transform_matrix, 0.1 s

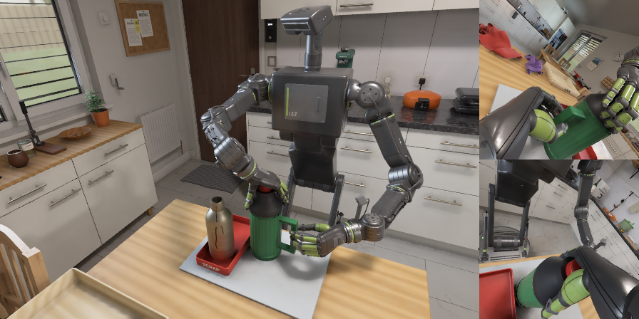R 493 0 203, -1 -1 -100, -73 68 0, 96, tips 14 -11 123, 20 104 125, 4 103 126, -12 99 122, -28 97 106. L 502 103 129, -4 -99 -14, -100 4 0, 16, tips 15 -31 124, 21 -62 125, 4 -62 125, -13 -63 121, -27 -59 110. Base. Camera 1141 280 703, -78 -43 -45, -46 88 -5
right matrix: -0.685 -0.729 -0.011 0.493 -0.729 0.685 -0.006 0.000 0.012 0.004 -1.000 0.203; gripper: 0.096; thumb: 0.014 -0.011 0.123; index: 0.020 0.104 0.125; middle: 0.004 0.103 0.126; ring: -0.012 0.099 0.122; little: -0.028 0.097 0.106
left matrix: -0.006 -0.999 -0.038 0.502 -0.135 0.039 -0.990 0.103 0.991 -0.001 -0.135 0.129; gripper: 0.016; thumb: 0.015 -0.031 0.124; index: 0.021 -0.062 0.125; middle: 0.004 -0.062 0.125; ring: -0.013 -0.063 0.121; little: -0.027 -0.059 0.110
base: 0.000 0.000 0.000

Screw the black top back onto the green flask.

right matrix: -0.821 -0.570 -0.002 0.493 -0.570 0.821 -0.011 0.001 0.008 -0.008 -1.000 0.202; gripper: 0.084; thumb: 0.014 0.025 0.128; index: 0.019 0.086 0.129; middle: 0.005 0.089 0.126; ring: -0.011 0.093 0.123; little: -0.028 0.099 0.105
left matrix: -0.003 -0.999 -0.038 0.501 -0.136 0.038 -0.990 0.103 0.991 0.002 -0.136 0.129; gripper: 0.001; thumb: 0.018 -0.063 0.110; index: 0.020 -0.045 0.118; middle: 0.004 -0.054 0.121; ring: -0.012 -0.057 0.120
